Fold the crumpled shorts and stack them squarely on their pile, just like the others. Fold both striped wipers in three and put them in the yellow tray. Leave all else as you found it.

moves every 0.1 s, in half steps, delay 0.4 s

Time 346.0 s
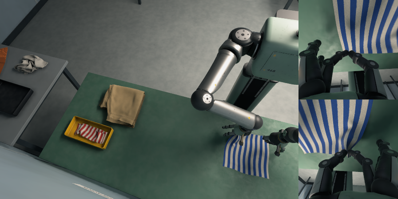C561 R603801344509599511403506525000t500488646i523577645m500505648r477588641e534695354 L644802329500599515410493544000t500509643i523423645m500495646r477422645e707702297

R486510473529500490500e543506474 L488510472529500490500
R486516469529500490500e557506467 L488516472529500490500t500501501m500500501e423508505
R486520469524500490500 L488522470524500490500t500500501m500501500e414504508
R485522472521500492500 L487522468519500493500i500499499
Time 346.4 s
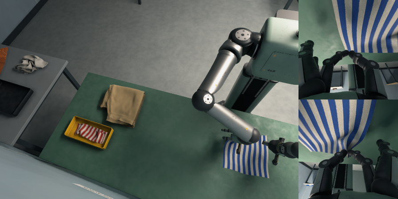C561 R601801339517593532404508527000t500488646i523577645m500505648r477588641e536696352 L642801324508593536410491542000t500510643i523409638m500495647r477408638e701699296

R488522477516500495500 L490522476516500495500t500498501
R491518482511500495500 L491520482511500495500m500501500
R497510490 L497510490505500497500t500497501e452508513
Lt500496500m500501500
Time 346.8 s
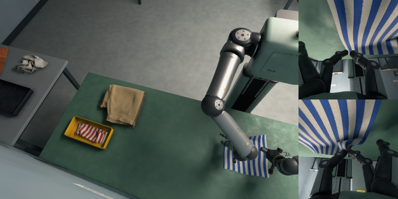C561 R598804333524582551405510529000t500488646i523577645m500505648r477588641e546698346 L639804318515582555409490540002t500513644i523398630m500493647r477398630e686700297

R500498504501500502500 Lt500495500
Lt500495498i500501501m500510496
Lt500485492i500504504m500525486r500503502
Lt500490495i500506505m500518491r500508506
